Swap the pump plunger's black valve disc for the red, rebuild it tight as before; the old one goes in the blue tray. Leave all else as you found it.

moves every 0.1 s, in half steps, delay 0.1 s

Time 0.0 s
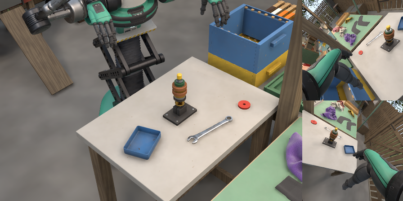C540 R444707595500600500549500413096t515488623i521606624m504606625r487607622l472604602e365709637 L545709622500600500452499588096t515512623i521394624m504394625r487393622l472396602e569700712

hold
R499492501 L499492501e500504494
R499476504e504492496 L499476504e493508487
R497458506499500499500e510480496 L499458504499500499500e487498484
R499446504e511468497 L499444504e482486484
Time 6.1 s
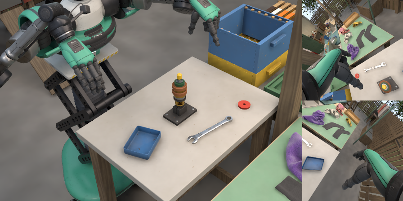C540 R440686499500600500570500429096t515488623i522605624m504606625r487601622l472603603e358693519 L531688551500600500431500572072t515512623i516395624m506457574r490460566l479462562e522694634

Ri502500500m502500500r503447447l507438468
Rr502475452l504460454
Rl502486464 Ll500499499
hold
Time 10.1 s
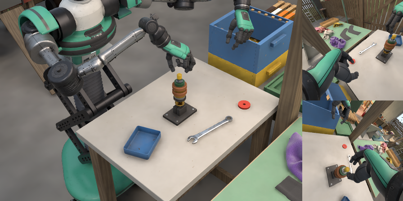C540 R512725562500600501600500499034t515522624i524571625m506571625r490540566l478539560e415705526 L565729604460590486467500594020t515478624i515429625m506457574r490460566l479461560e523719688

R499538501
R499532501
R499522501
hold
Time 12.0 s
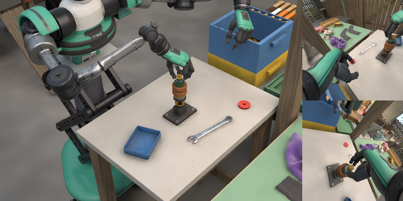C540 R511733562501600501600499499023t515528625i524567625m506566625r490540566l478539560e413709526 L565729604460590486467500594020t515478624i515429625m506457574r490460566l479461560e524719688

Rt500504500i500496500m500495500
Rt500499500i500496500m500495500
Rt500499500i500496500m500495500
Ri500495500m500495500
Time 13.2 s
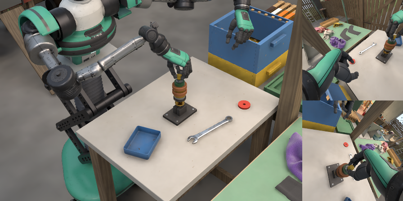C540 R511733562501600500600499499010t515532624i524558625m507557626r490540563l479539557e413709526 L565729604460590486467500594020t515478624i515429625m506457574r490460566l479461560e524719688

Rl500500498
Rr500500497l500500498
R500496500
R500492500r500501497l500501498
R500490500
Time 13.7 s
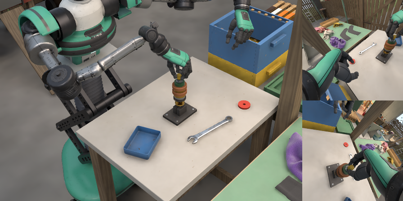C540 R511733562501600501600499499010t515532624i523558625m506557626r490540559l479540554e413709526 L565729604460590486467500594020t515478624i515429625m506457574r490460566l479461560e524719688

R500488500t502523491i498488495m499487493r500501498l500501498
R499486501t502526490i498487495m499486493l500501498
R499490501t502527489i498486495r500501499
R500494500l500501499
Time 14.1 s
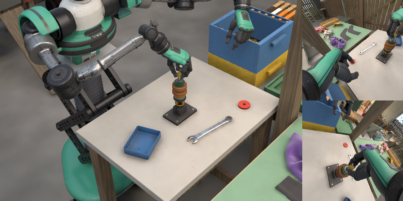C540 R511731562501600500600499499009t515533624i524558625m506556625r490541557l478541552e413708526 L565729604460590486467500594020t515478624i515429625m506457574r490460566l479461560e524719688

R500494500r500501499
R500492500i496485493r499501499
R499492501
Rt503527489m500487493r499501500
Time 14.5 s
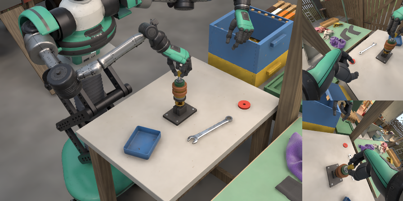C540 R511730562501600501600499499008t515534624i525558626m505555625r490542556l478542551e413707526 L565729604460590486467500594020t515478624i515429625m506457574r490460566l479461560e523719688

hold
hold
R484480504t503525490i496488495m498488493
R465464510t503522491i496489496m498489494
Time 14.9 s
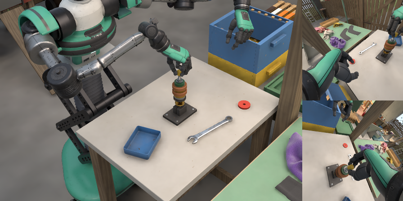C540 R511729562501600500600499499008t514533624i526557625m507555625r489543556l478542551e413707526 L565729604460590486467500594020t515478624i515429625m506457574r490460566l479461560e523719688

R438478519t503520493i496490497m499490495
R421510525t503518494i497489496m501492496e451520478
R429550522500500500500t502517494
R449580517501500499500t501516495m500493497
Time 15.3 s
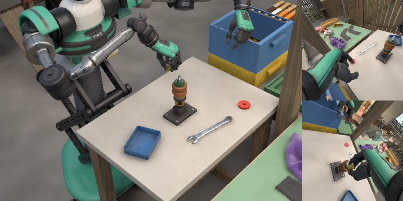C540 R500726566502600500600498499009t516533624i524559626m506555625r489543556l478542551e406707523 L565729604459590486467500594020t515478624i515429625m506457574r490460566l479461560e524719688

R465596512t500516495i497489496
R472598508500500500500
R472598508t501516495i498490496
R472598508499500499500
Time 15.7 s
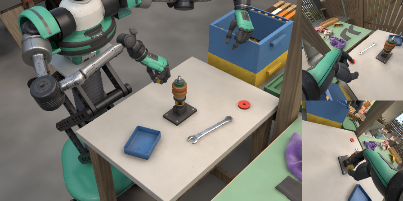C540 R491745569503600501600497498009t515533624i524558625m506555625r489543556l478542551e397717521 L565729604459590486467500594020t515478624i515429625m506457574r490460566l479461560e523719688

R473598510t501515495
R474596508501500499500i497491497
R483588506501500499500
R491578503
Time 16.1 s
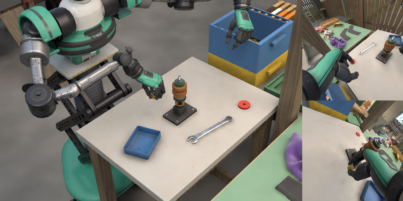C540 R486766570503600500600497498009t515532624i525558625m506555625r489543556l478542551e389726522 L565729604460590486467500594020t515478624i515429625m506457574r490460566l479461560e523719688

R496556501
R497534500
R500516500
hold
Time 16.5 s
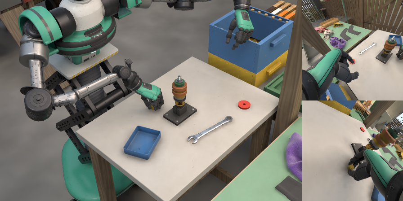C540 R485778571504600501600496498009t515533624i524559626m506555625r489543556l478542551e386730524 L565729604460590486467500594020t515478624i515429625m506457574r490460566l479461560e523719688

hold
hold
Rt500508498i499495498m500497498 Lt500495500i500505500
Rt500501500i500499500m500499500 Lt501489498i501510498m500500499r500500499l500500499
Rt500499500i500501500m500501500 Lt500498500i500502500m500499500r500500501l501500500
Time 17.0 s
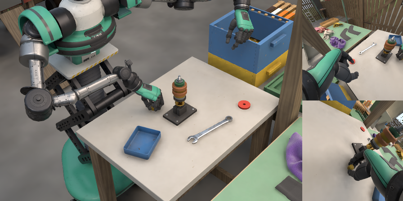C540 R485779571504600501600496498009t515532624i524559626m506555625r489543556l478542551e386731524 L565729604460590486467500594019t515477624i515429626m506457574r490460566l479461560e523719688

Rt500498500i500502500m500501500 Lt500496499i500505499m500499500r501500500
Rt500497500i499502500m500502500 Lt501485496i502515495m500500498r500500498l500500498
Rt500496500i499502500m500503500 Lt500499500i500502499m500500501r500500499l499500500
Rt500490500i500509499m500513499r500499502l501498502 Lt501490498i501510497m500500498r500500498l500500499
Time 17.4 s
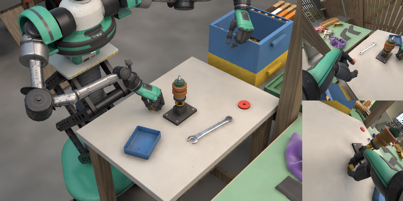C540 R485779571504600501600496498013t515531624i524562626m506558626r489543556l478542551e386731524 L565729604460590486467500594006t515469623i516438624m506456573r490460566l479461559e523719688

Rt500487500i500510499r500498506l500499503 Lt499510503i498489504m500500502r500500502l501500501
Rt500487501i500507500m500509500r500499505l501498506 Lm500500501l501500501
Rt500490500i500502500l500500504
R499486499t500492500r500500502l500500502 L486498489500506497500
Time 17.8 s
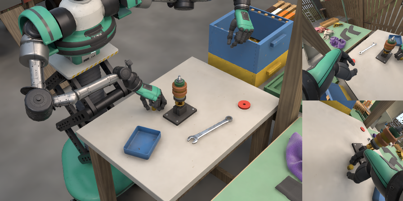C540 R485779571504600501600496498033t515522624i524571625m506570625r490541561l478540554e386731524 L565729604460590486467500594007t515469624i516437625m506456574r490460566l479461559e523719688

R497454497t500494501i500499500r500500502l500500502 L462496470500516492500i500499500
R494426480499504499500t500502501 L438492452500524486500
R486416455500508500500t500507501r500500502 L423490439499530482500
R481418435501510501500t500508500r500500502l501500501 L416488432499534482500
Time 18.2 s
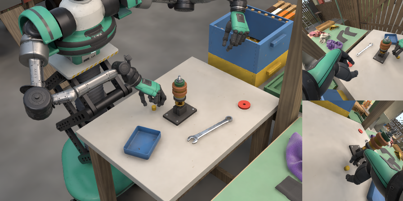C540 R484771569504600500600496497039t515516624i524570625m506570625r490541563l478540558e386727522 L558729598463593490477502597013t515473624i515434626m506456574r490460566l479461560e524720686

R479420428501510501500l501500501 L413490432500534480500
R478422426500512503500 L413490432500534480500
R478422426500512503500r500499501l500499501 L414490433497534480500
R478422426500512503500 L414490433497534480500
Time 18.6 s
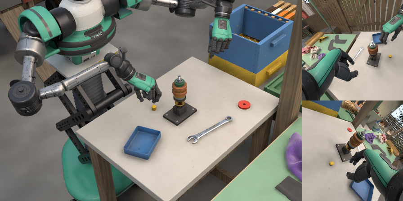C540 R480754555504600500599496489032t515523625i524570625m506570625r490541565l479540559e378717518 L540727584476597497502504600013t515473624i515434626m506456574r490460566l479461560e525723676

R478422426499512501500 L413490432499534482500
R478422426500512500500 L413492432499534482500
R479424425501512501500 L414492433499534482500
R479424425500512503500 L427504443497548483500
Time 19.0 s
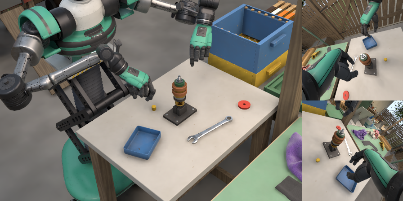C540 R475737539503600500598497481032t515523625i524570625m506570625r490540566l478539560e370709517 L522725570490599500528503596013t515473624i515434626m506456574r490460566l479461560e525723662

R478422426500510503500 L447522460497570489500
R479422428500510503500 L469538477497574494500
R481424426499512501500 L489544491499560499500
R481430435500512500500 L499536499500536500500
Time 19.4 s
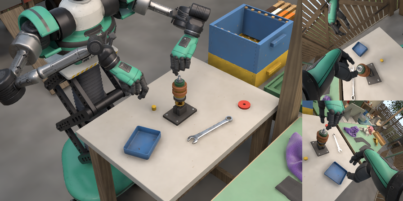C540 R470721523501600500596499473032t515523625i524570625m506570625r490540566l478539560e367703517 L510729561499600501567500575013t515473624i515434626m506456574r490460566l479461560e523723648

R485444448500510500500 L501518501500516500500
R489464466
R496482484499502501500
R499494496 L500500500
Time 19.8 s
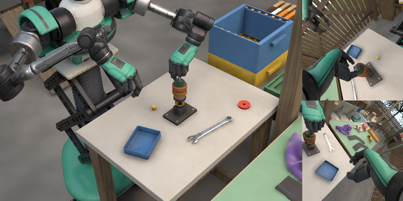C540 R466709512501600500594499466032t515523625i524570625m506570625r490540566l478539560e367699517 L510734561500600500578500562013t515473624i515434626m506456574r490460566l479461560e522724646

hold
hold
hold
L501506501
L501512501
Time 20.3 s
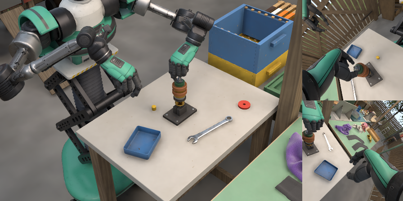C540 R466708511501600500594499466032t515523625i524570625m506570625r490540566l478539560e367699517 L510734561500600501578500562013t515473624i515434626m506456574r490460566l479461560e522724646

L501514501
L499512501500498500500
L499508501500496500500
L500506500
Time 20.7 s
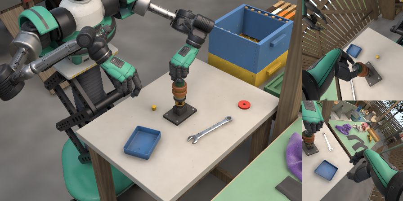C540 R466708511501600500594499466032t515523625i524570625m506570625r490540566l478539560e367699517 L510737561500600500578500563013t515473624i515434626m506456574r490460566l479461560e522726647

L500502500
hold
L500500500500498500500
hold
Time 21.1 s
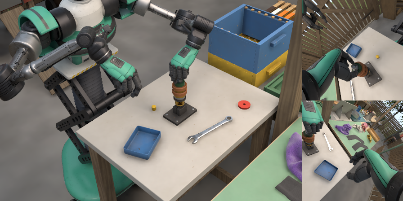C540 R466708511501600500594499466032t515523625i524570625m506570625r490540566l478539560e367699517 L510737561500600501577500564013t515473624i515434626m506456574r490460566l479461560e522726647

hold
L499498501
Lt500497500i500504500
Lt500494500i500506500
Li500506500
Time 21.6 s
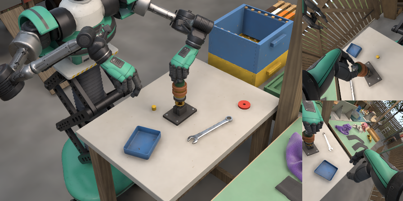C540 R466708511501600500594499466032t515523625i524570625m506570625r490540566l478539560e367699517 L510737561500600501577500564012t515473624i515434626m506456574r490460566l479461560e522726648

Lt500495500i500503500
Lt501493498i502509497m500500499r500500499l500500499
L500502500500490500500m500500498r500500498l500500498
L500502500499478501500t501490497i502511497m500500497r500500497
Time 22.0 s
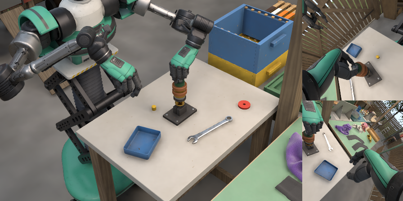C540 R466708511501600500594499466032t515523625i524570625m506570625r490540566l478539560e367699517 L510737561500600501576500564006t515469625i516439626m506456574r490460566l479461560e522726648

L500502500500464500500t501488497i501511497m500500497l500499498
L501502501500454500500t502487496i501511497r500499498
L501502501500444500500t503486496i501511496m500500498r500499498l500499498
L503502500500436500500t504484495i501512496
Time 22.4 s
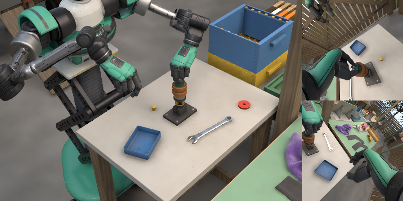C540 R466708511501600500594499466032t515523625i524570625m506570625r490540566l478539560e367699517 L510737561499600500559500580005t513468624i516442625m506456571r490460563l479460557e522728652

L503504500500426500500t506484495i502513495
L503504500501416499500t507482494i502514495m500500499r500500499
L503504500501404499500
L503504500500396500500t508480493i502516494m500500499l501500499
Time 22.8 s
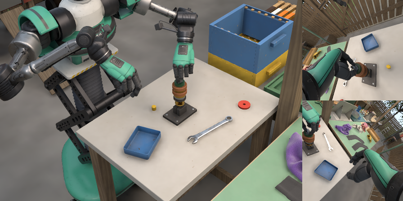C540 R466708511501600500594499466032t515523625i524570625m506570625r490540566l478539560e367699517 L510737561499600500511500599004t512468624i516442625m506456570r490459562l478460556e522729658

L503504500500392500500
L501504501501390499500t507478492i503518493m500500499r500500499
L500504500501388499500e486492426
L496504499503392500500t506476491i504520492m500500498l500500499e502450428
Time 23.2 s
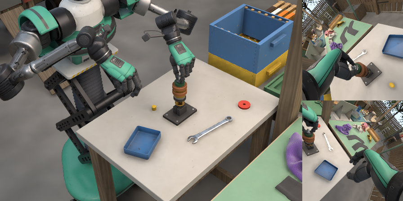C540 R466708511501600500594499466032t515523625i524570625m506570625r490540566l478539560e367699517 L510737561499600499439500579004t514468624i516442625m506456569r490459561l479460555e521730652

L494502497503406500500e523388446
L497502497501420499500t507475490i503523490r499499499e526352461
L500504497500426500500t509474490i500524489e510354462
L500502497501432501500t510473489i499525488m500500499e493382462
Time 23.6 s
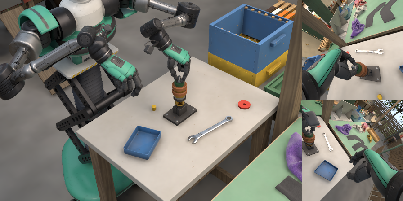C540 R467708512501600500594499466032t515523625i524570625m506570625r490540566l478539560e367699517 L510737562500600499403500523002t511466624i521443625m506456567r490459560l479460554e524710641

L500502500501444501500t512472489r500500499e483416463
L499502501501468501500t510471488l500500499
L499502501501488501500t511470487i505528487m500500499e494484491
Lt509469486i504529486r500499499l500499499
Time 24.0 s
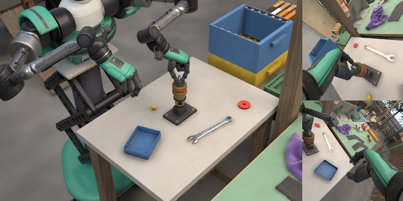C540 R466708511501600500594499466032t515523625i524570625m506570625r490540566l478539560e367699517 L510737562500600499401500484003t514467624i517442625m507456566r490459559l478460554e522692634

Lt508468485i505529485r500499499
Li506530485m500500499
Lt504475490i504524489
Lt501491497i502509497
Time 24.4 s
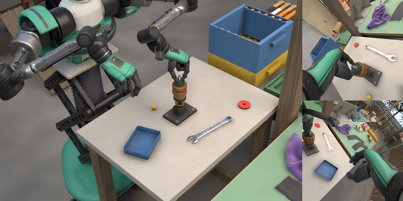C540 R466708511501600500594499466032t515523625i524570625m506570625r490540566l478539560e367699517 L510737562500600500402500482003t518466624i516441625m507456566r490458558l478459553e522691634

Lt499501500i500499500m500500501
Lt500502500m500500501
L500502497t500502500i500499500
Lt501502500i500499500
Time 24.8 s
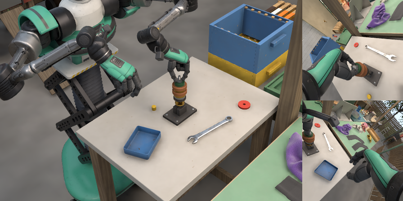C540 R466708511501600500594499466032t515523625i524570625m506570625r490540566l478539560e367699517 L510738562500600500402500482006t517468624i516439626m507456566r490458558l478459553e522691634

Lt500505500i500495500m500500501r500501501l500501501
Lt499505500i499494499m500501503r500501504l500502504
Lt498503500i499494499m500501505r500501505l500501503
Lt498500500i499498499m500500505l500500503
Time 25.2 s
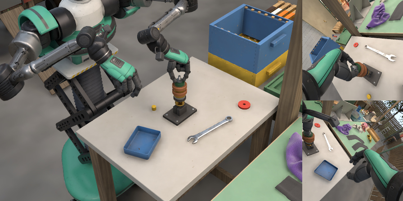C540 R466708511501600500594499466032t515523625i524570625m506570625r490540566l478539560e367699517 L510738561500600500402500483012t517473624i516435626m507456567r490459560l478460554e522692634

L497500497m500500505r500501503l501500502
L490498482i500501500m500500502r500500502e489486480
L482496473m499500502r500500502l501500502e483472474
L477496500r500500502e492464494
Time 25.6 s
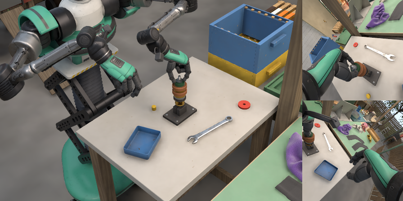C540 R466708511501600500594499466032t515523625i524570625m506570625r490540566l478539560e367699517 L510738560500600500402500483013t515473624i515433625m507457573r490460564l479460558e521691632

L483498537l500500501e504456524
L507500552i500504500m500500501l500501501e511454542
L531500543i499508499e510454544
L544498505i500506499e496458518
